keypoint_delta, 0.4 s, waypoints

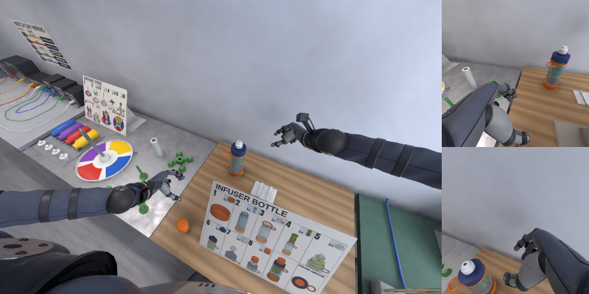R 219 475 459, -59 77 24, 38 0 93, 31, tips 15 15 124, 15 79 126, 6 44 74, -10 41 64, -22 39 59. L -160 585 302, 57 82 4, 8 0 -100, 73, tips 15 -3 125, 23 -91 126, 6 -91 125, -10 -40 66, -21 -39 59. Base. Camera 750, 0 75 66, 100 0 0

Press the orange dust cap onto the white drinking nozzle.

R529505488493495509504496514t500500500i500500500m500500501r500500502l500500500 L476547398519498535471497534t500501500i500500500m500500500r500500500l500500500 B500500500
